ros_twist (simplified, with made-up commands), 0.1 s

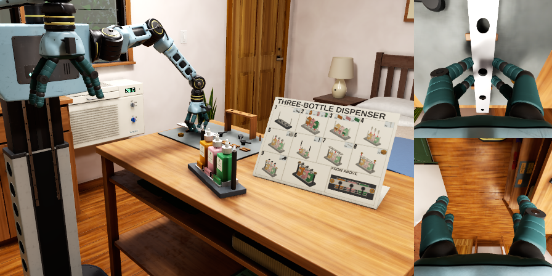R 555 -125 383, 0 0 -100, 0 100 0, 112, tips 19 -66 131, 19 66 131, -19 66 131, -19 -66 131. L 39 689 36, 0 0 -100, 0 -100 0, 27, tips 18 21 130, 19 -22 131, -19 -22 131, -19 22 130. Base. Camera 1352 -445 548, -70 64 -31, 67 74 1

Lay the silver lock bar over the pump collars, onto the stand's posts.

right_twist: {linear: {x: 0.000, y: 0.000, z: 0.000}, angular: {x: 0.00, y: 0.00, z: 0.00}}
right_gripper: {position: 0.112}
right_thumb: {thumb_x: 0.000, thumb_y: 0.000, thumb_z: 0.000}
right_index: {index_x: 0.000, index_y: 0.000, index_z: 0.000}
right_middle: {middle_x: 0.000, middle_y: 0.000, middle_z: 0.000}
right_ring: {ring_x: 0.000, ring_y: 0.000, ring_z: 0.000}
left_twist: {linear: {x: 0.099, y: -0.117, z: 0.193}, angular: {x: 0.01, y: 0.01, z: -0.09}}
left_gripper: {position: 0.013}
left_thumb: {thumb_x: 0.000, thumb_y: 0.000, thumb_z: 0.000}
left_index: {index_x: 0.000, index_y: 0.000, index_z: 0.000}
left_middle: {middle_x: 0.000, middle_y: 0.000, middle_z: 0.000}
left_ring: {ring_x: 0.000, ring_y: 0.000, ring_z: 0.000}
cmd_vel: {linear: {x: 0.000, y: 0.000}, angular: {z: 0.00}}
